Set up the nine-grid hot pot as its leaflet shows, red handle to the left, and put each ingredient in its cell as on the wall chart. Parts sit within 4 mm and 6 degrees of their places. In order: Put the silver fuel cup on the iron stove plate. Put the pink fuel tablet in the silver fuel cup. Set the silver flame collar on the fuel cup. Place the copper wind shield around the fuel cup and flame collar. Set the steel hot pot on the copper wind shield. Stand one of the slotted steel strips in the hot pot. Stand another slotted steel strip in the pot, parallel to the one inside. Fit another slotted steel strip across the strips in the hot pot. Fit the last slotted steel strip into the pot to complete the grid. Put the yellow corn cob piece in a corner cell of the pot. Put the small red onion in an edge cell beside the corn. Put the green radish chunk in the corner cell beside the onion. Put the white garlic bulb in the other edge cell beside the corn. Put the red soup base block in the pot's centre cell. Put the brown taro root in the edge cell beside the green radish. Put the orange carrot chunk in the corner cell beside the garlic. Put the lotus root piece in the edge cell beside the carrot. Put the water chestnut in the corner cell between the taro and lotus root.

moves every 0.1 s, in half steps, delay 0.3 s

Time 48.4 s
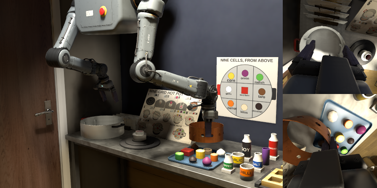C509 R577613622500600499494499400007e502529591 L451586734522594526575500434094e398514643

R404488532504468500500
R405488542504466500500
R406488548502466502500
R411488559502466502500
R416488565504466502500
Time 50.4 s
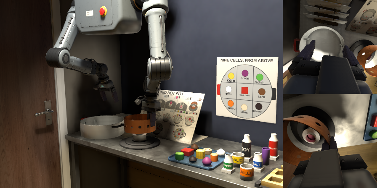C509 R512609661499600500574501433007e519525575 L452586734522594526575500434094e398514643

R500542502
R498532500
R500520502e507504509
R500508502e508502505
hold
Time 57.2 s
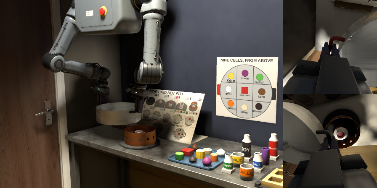C509 R495595688490599509574513434013e510530592 L433595744485598514573521435014e383519671

R559492420 L561494420
R555494418 L557492418
R547496419 L549496419
R539500422 L540500424
R527504437 L529506439
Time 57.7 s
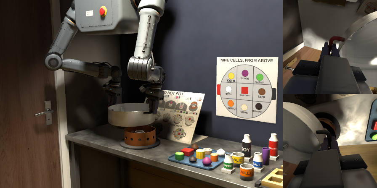C509 R517593667490599509574513434013e498524576 L455593722485598513573520435014e379519689

R517508456500502502500e454484513 L518508460
R508504479 L508506481
R503500494
hold
hold
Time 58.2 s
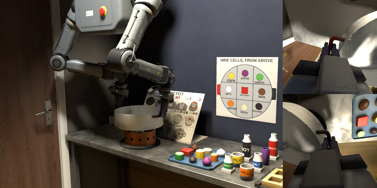C509 R526593649490599509574513434013e480516573 L464593704485598513573520434014e385521701

R500506502 L502508504
R500514502 L500516504
R500514500 L500516502
R500512502 L500514502
R500512502 L500514504
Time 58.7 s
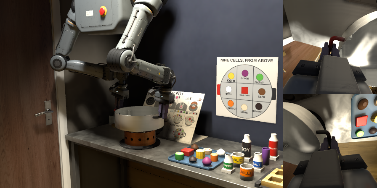C509 R527595648490599509574513434013e481516573 L465595703485598513573520434014e385521701

R500510502 L500512504
L500506502
R498500500
hold
hold
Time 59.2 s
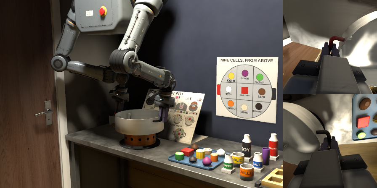C509 R527599648490599509574513434013e484517572 L465599703485598513573520434014e386522700

R500496500500500500500
hold
hold
hold
R500496500500500500500
hold
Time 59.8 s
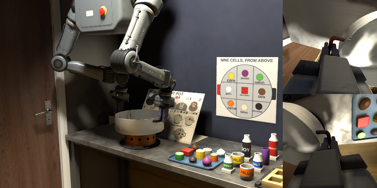C509 R527599648491599509574513434013e484517572 L465599703485598513573520434014e386522701

hold
hold
R500500500500500500510 L498502502502500502510
L498502502502500502509
hold
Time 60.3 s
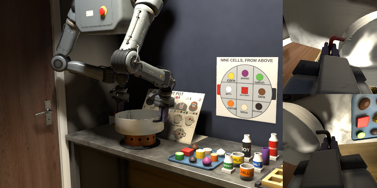C509 R527599647491599508574512434013e485517571 L465599703485598513573520434014e386522701

R500500500502500502500
hold
hold
hold
hold
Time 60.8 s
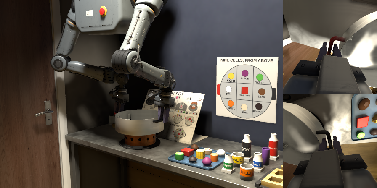C509 R527599647491599508574512434023e485517572 L465600703484598513573520434023e386522701

hold
R500488502494500495500 L502490498493500491500
R502472500491500489500 L504476496486500484500
R505452494489500487500 L505464492482500480500
R509440491489500489531 L504456500482496478500
R524446481 L498452520489486487500
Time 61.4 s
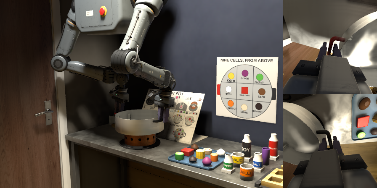C509 R527599648491599508574512433023e487517570 L465599703485598513573520434023e385521699

R542466466498498500500 L496454534498476498495
R551502461500496500500 L499468546502468500500
R559534458 L501488550502464500500
R564556451498498500500 L503508547500464500500
R560564452500498500500 L503522549500464500500
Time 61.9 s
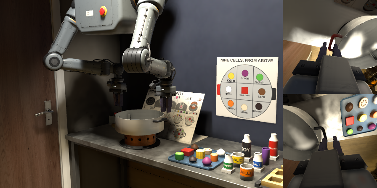C509 R532585643500600500575501433023e494515563 L465587706500600499580500441023e384519669

R560566452 L501528548500464500500
R562566450500498498500 L501528548502462500500
R564566453498496498500 L501528548502462500500
R564566453 L501528548500464500500
R564566453500498500500 L501528548500464500500
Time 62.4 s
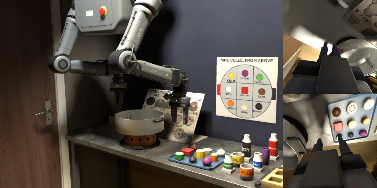C509 R547598632499600501576501435054e482518577 L466589718500600499595500468018e394523665

R559562456500498500500 L501528548500464500500
R548550463 L501528548502464502500
R535536472500498498500 L501528546502464502500
R518520486 L499528550500464500500
R504506496500500500500 L501528548500464498500
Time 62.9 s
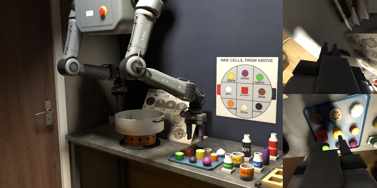C509 R566618618499600500578501437054e493525583 L466597733500600499600500507018e406527667

L501528548500464500500
L499528548502464500500
L501528548502464500500
L501528548500464500500
L501526548500464500500
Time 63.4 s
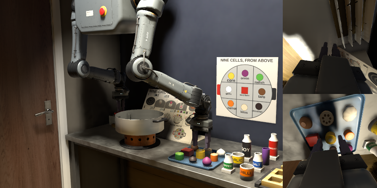C509 R571623614500600500578500438054e498526583 L466605746500600499591500541018e418530673

L501526546500464500500
L500524540500470502500
L501518532502478500500
L498510516502488500500
hold
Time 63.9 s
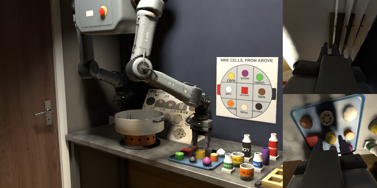C509 R570623614500600500578500438054e498526583 L466613758500600499574500567018e430531682

L500500500
L502498500500500500500
L500500500
L498512500
L498524500
L498532500
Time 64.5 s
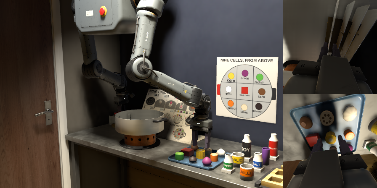C509 R570623614500600500578500438054e498526583 L466616764500600500564500577018e433531686

L500534500
L500530500
L500520500
L500510500
hold
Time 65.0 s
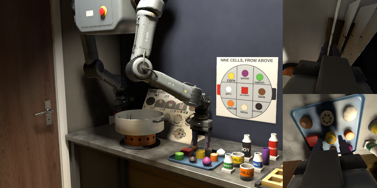C509 R570623614500600500578500438054e498526583 L465622763500600500564500577018e435531688

hold
L498500500500500500482
hold
hold
hold
hold
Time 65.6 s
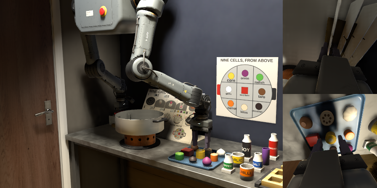C509 R570623614500600500578500438054e498526583 L465625764500600500564500577018e436531689

hold
hold
hold
L500476500
L500448500
L500422502
